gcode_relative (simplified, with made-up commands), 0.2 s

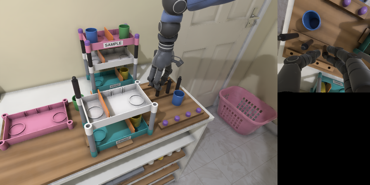R 703 -421 105, -1 -1 -100, 2 100 -1, 16, tips 0 -21 177, 15 18 178, -15 18 178. Base. Camera 383 116 577, 48 -58 -66, -74 -67 6

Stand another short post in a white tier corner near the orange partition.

G91 G1 X0.0 Y0.0 Z0.0 A0.0 B0.0 C0.0 S8.8
M100 (thumb) 0.0 3.3 0.0
M100 (index) 0.0 0.7 0.2
M100 (middle) 0.0 0.2 0.2
